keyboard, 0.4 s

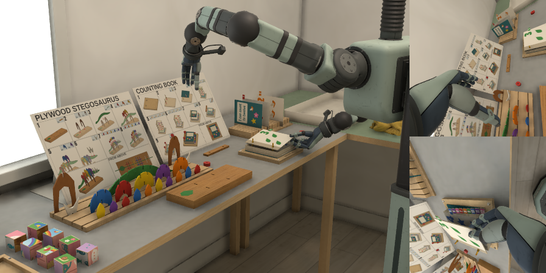R 338 628 2019, -99 -10 14, -9 99 7, 0, tips 12 34 105, 21 43 105, 5 45 105, -8 36 47. L -37 369 1777, 0 100 -1, 22 -1 -98, 81, tips 13 10 103, 18 -89 104, 3 -89 105, -11 -90 102. Base. Camera 694, 0 30 96, 100 0 0

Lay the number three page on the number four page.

R> a3 r4 s3 i4 l11 thumb -3 -18 7 index 3 10 4 middle 1 7 3
